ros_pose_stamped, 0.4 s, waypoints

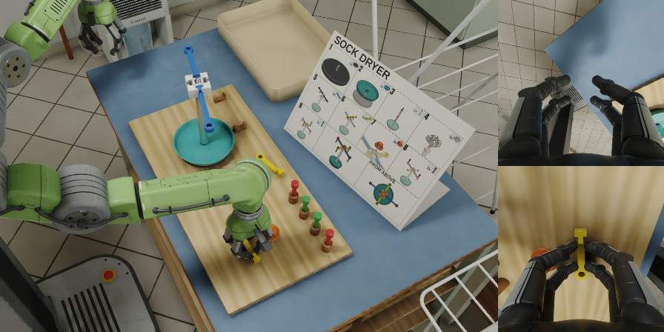R 467 -294 34, 0 0 -100, -100 -2 0, 8, tips 18 -11 147, 18 12 147, -18 12 146, -18 -12 146. L 383 374 152, 0 0 -100, 82 -58 0, 31, tips 19 24 147, 18 -24 147, -18 -24 147, -18 24 147. Base. Camera 190 -810 1108, 29 53 -80, 88 -47 0
right_pose: {position: {x: 0.4670, y: -0.2940, z: 0.0339}, orientation: {x: -0.713, y: 0.701, z: 0.000, w: 0.000}}
right_gripper: {position: 0.0075}
right_thumb: {thumb_x: 0.0183, thumb_y: -0.0115, thumb_z: 0.1466}
right_index: {index_x: 0.0184, index_y: 0.0120, index_z: 0.1468}
right_middle: {middle_x: -0.0184, middle_y: 0.0120, middle_z: 0.1464}
right_ring: {ring_x: -0.0184, ring_y: -0.0117, ring_z: 0.1463}
left_pose: {position: {x: 0.3832, y: 0.3739, z: 0.1523}, orientation: {x: -0.888, y: -0.460, z: 0.002, w: 0.000}}
left_gripper: {position: 0.0315}
left_thumb: {thumb_x: 0.0185, thumb_y: 0.0237, thumb_z: 0.1466}
left_index: {index_x: 0.0184, index_y: -0.0238, index_z: 0.1465}
left_middle: {middle_x: -0.0184, middle_y: -0.0243, middle_z: 0.1468}
left_ring: {ring_x: -0.0184, ring_y: 0.0236, ring_z: 0.1466}
base: {forward: 0.0000, left: 0.0000, turn_left: 0.000}

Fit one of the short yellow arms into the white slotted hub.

right_pose: {position: {x: 0.4667, y: -0.2944, z: 0.0464}, orientation: {x: -0.713, y: 0.701, z: 0.000, w: 0.001}}
right_gripper: {position: 0.0000}
right_thumb: {thumb_x: 0.0183, thumb_y: -0.0024, thumb_z: 0.1423}
right_index: {index_x: 0.0184, index_y: -0.0021, index_z: 0.1405}
right_middle: {middle_x: -0.0184, middle_y: -0.0013, middle_z: 0.1410}
right_ring: {ring_x: -0.0184, ring_y: 0.0004, ring_z: 0.1412}
left_pose: {position: {x: 0.3832, y: 0.3737, z: 0.1524}, orientation: {x: -0.888, y: -0.460, z: 0.002, w: 0.000}}
left_gripper: {position: 0.0311}
left_thumb: {thumb_x: 0.0185, thumb_y: 0.0230, thumb_z: 0.1466}
left_index: {index_x: 0.0184, index_y: -0.0233, index_z: 0.1465}
left_middle: {middle_x: -0.0184, middle_y: -0.0248, middle_z: 0.1476}
left_ring: {ring_x: -0.0184, ring_y: 0.0240, ring_z: 0.1474}
